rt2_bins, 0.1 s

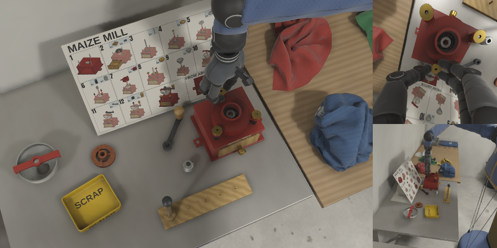R 693 -290 143, 0 0 -100, -19 98 0, 13, tips 0 -19 176, 15 17 177, -15 16 177. Base. Camera 249 66 1213, 35 -19 -92, -50 -86 -1

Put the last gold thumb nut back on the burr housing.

0 128 128 128 127 129 91 255 128 128 128 128 128 128 128 128 128 128 128 128
